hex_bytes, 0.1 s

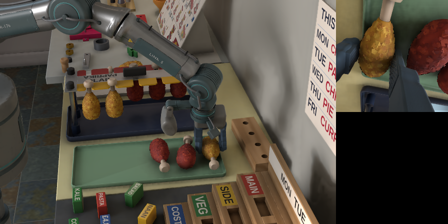R 75 877 1256, -1 97 25, -100 0 -6, 50. Camera 912, -1 52 86, 100 2 0

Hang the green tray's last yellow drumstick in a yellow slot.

7E38057A0800800800805
